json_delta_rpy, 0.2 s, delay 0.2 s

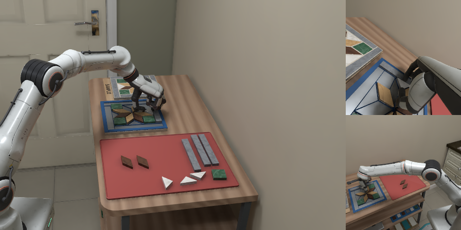R 484 646 24, 0 1 -100, 98 22 0, 13, tips 24 42 155, 26 87 157, 9 64 89, -15 61 79, -31 59 72. Base. Camera 520 -858 891, 4 86 -50, 100 -1 6

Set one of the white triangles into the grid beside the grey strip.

{"arm": {"grip": 0.11, "thumb": {"thumb_x": -0.1, "thumb_y": -3.2, "thumb_z": 0.3}, "index": {"index_x": -0.3, "index_y": 1.9, "index_z": -0.9}}}
